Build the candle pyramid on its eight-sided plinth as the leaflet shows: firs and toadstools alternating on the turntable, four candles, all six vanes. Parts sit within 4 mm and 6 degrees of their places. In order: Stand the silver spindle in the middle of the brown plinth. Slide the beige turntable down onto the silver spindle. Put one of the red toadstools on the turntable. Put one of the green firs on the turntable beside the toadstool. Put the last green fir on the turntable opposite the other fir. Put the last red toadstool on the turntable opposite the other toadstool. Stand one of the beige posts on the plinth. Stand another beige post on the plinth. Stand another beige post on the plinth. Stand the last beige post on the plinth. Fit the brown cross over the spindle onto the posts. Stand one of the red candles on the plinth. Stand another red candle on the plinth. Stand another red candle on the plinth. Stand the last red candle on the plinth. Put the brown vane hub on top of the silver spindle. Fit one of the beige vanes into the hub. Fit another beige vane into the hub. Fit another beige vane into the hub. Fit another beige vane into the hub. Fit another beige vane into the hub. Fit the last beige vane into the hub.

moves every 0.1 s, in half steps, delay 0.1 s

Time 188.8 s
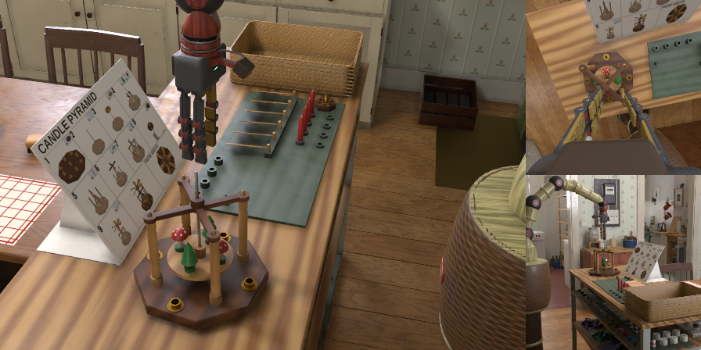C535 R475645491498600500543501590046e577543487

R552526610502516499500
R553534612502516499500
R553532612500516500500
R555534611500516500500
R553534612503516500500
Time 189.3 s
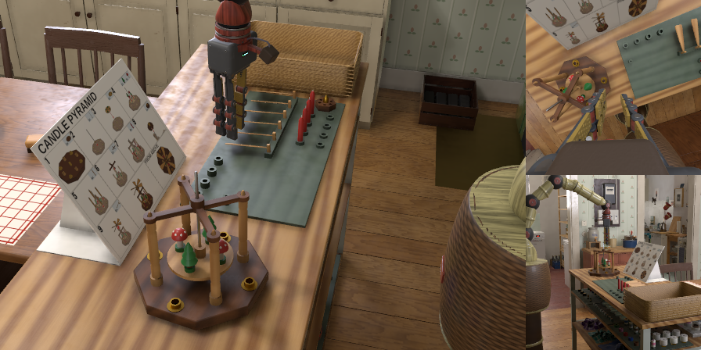C535 R488653520499600499556501583030e583541498

R553534612502516499500
R553534612502516499500
R553534612502516499500
R553534612502516499500
R553534612502516499500
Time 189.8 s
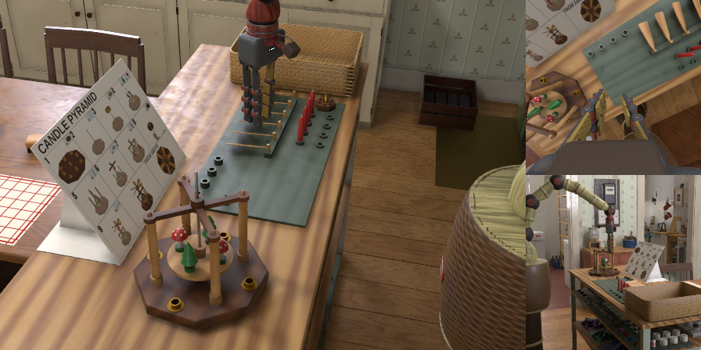C535 R500662547499600499567501575030e585543511

R552534610503516500500
R552534610503516500500
R554536609502516499500
R551536609502516499500
R551536609502516499500
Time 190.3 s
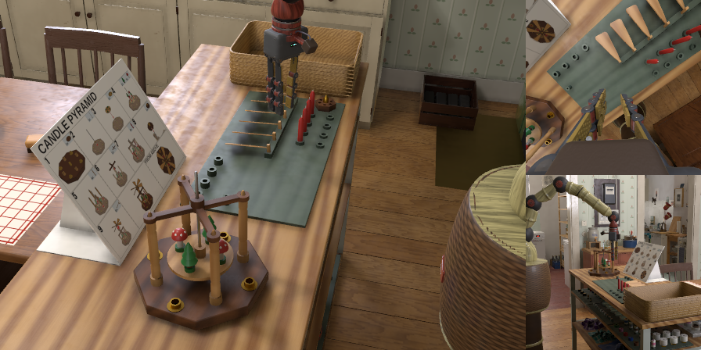C535 R515673581499600499578501563030e586549526

R549542605503516500500
R546548598503516500500
R538554576503512500500
R528554556502508499500
R515548531502504499500
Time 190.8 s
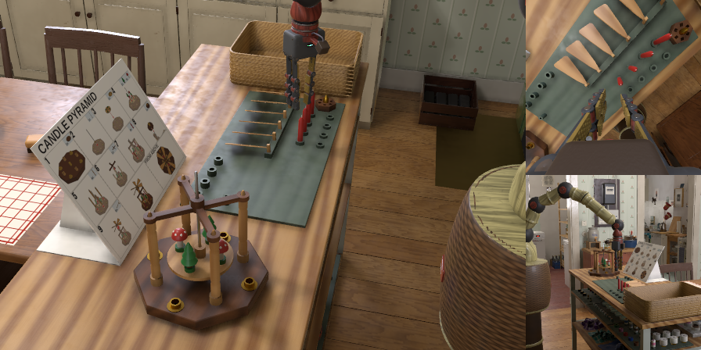C535 R526684606499600499586501552030e587559543

R508536514503502500500
R501520502
R500506497
R500500497
hold
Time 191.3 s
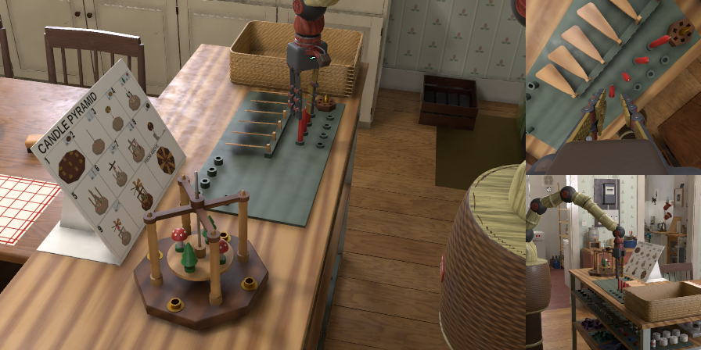C535 R528695613499600499587501549030e585565548

hold
hold
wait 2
R501494494
R500494493
hold
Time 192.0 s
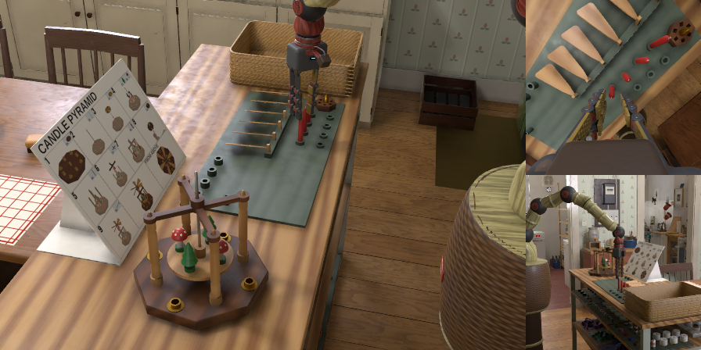C535 R528695613499600500587501549030e585565548

hold
hold
hold
hold
R502496496
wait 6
R500504497
R499514498
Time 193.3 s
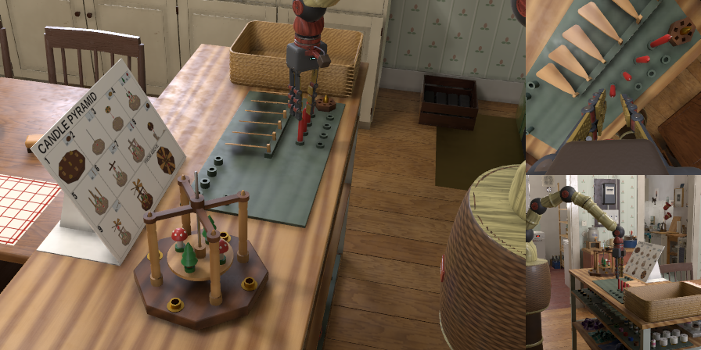C535 R528695612499600500587501549030e585565547

R499528498
R499536498
R500536497
R502526496
R502514496
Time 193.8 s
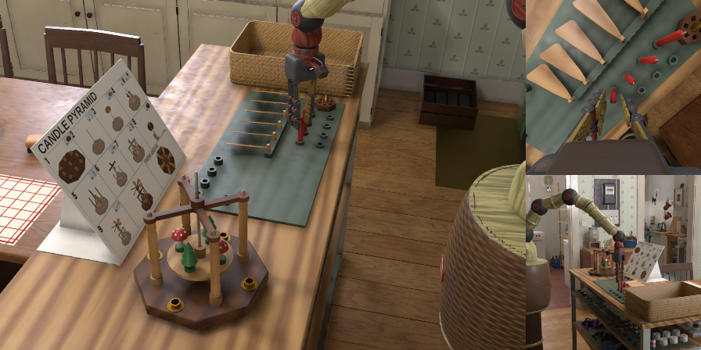C535 R528703613499600499587501549030e583569550

R502504496
hold
hold
R502496499502500499470
hold
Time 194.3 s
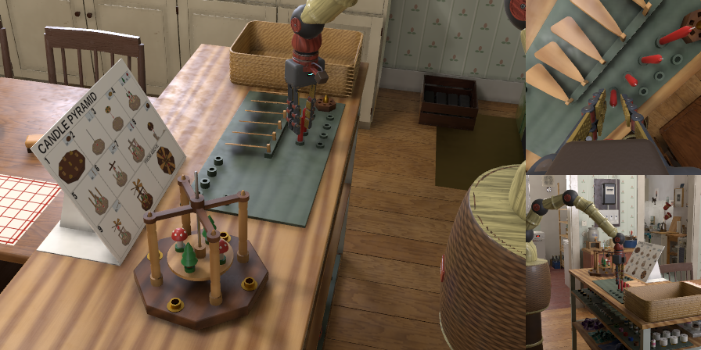C535 R528705612499600500587501549030e582571550

R500498497500500500500
hold
R503496498
hold
hold
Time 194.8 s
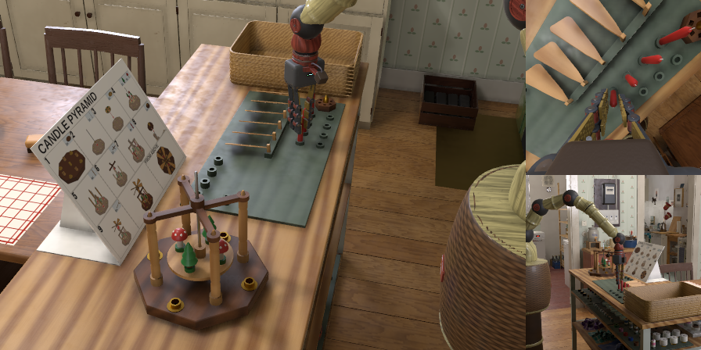C535 R528706613500600500587500549018e582571550

hold
hold
hold
hold
hold
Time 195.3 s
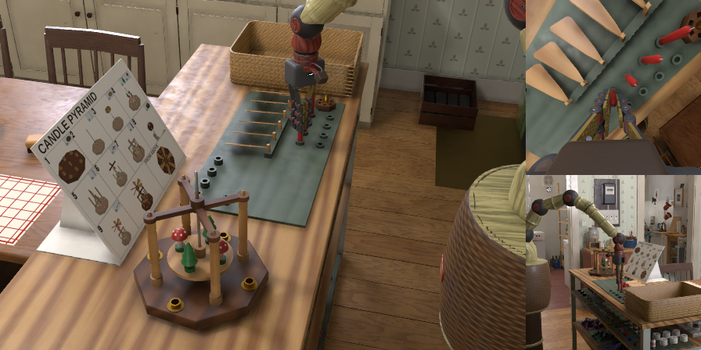C535 R528706613500600500587500549012e582571550

R500484497
R500472497
R496452491500502500500
R485438479500506500500
R461438456500510500500
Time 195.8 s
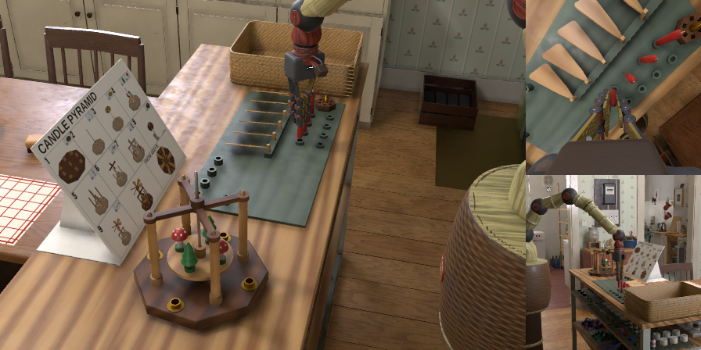C535 R527699612499600500588500548011e583568549

R439448435500516500500
R423464417499520498500
R415476409500522500500
R412486405498522501500
R414488407498522501500
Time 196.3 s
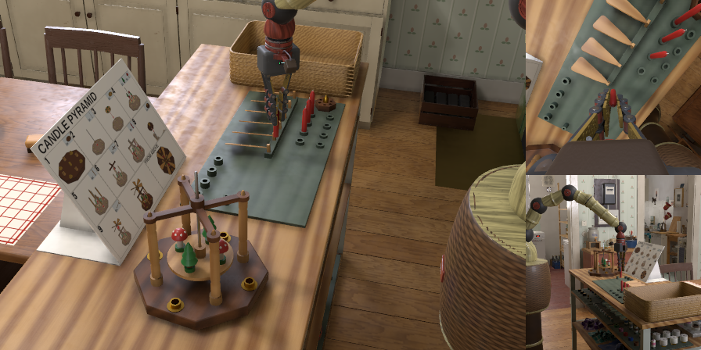C535 R508689592500600501594500533011e578562537

R414490407498524501500
R412490405500524503500
R412490405500524503500
R412490405498522501500
R414490404498522501500
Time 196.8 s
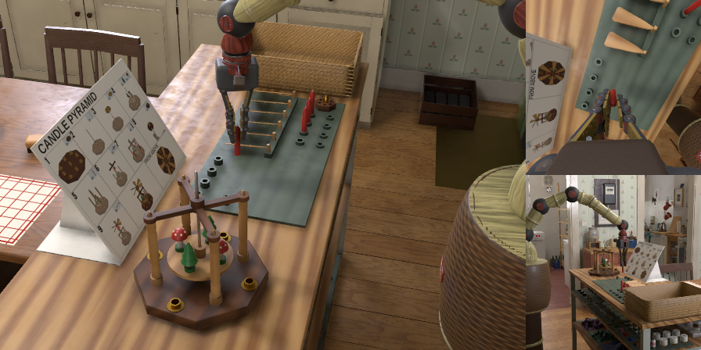C535 R484687567500600500599500512011e566564525

R415490401500524500500
R419488401501524502500
R422490398500524503500
R427490395500522503500
R433490393498522501500
